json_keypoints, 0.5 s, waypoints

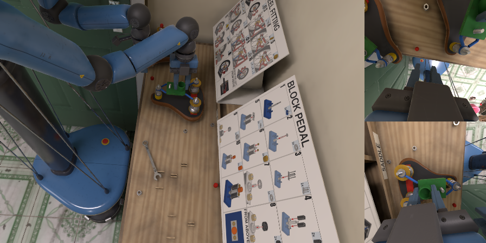R 486 69 130, 2 -20 -98, -99 -10 0, 31. L 339 152 125, 6 -1 -100, 0 -100 1, 28. Base. Camera 432 -544 865, 7 52 -85, 99 3 11
{"right": {"points": [483.5, 93.4, 248.0, 511.5, 71.8, 130.5, 461.1, 66.7, 130.4]}, "left": {"points": [331.9, 152.8, 244.6, 338.7, 127.7, 125.1, 338.6, 175.4, 124.5]}, "base": [0.0, 0.0, 0.000]}

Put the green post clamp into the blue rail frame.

{"right": {"points": [482.8, 93.6, 248.5, 518.3, 72.7, 131.1, 452.9, 66.0, 130.9]}, "left": {"points": [331.8, 152.8, 244.7, 338.6, 127.6, 125.1, 338.5, 175.3, 124.6]}, "base": [-0.1, 0.0, 0.000]}
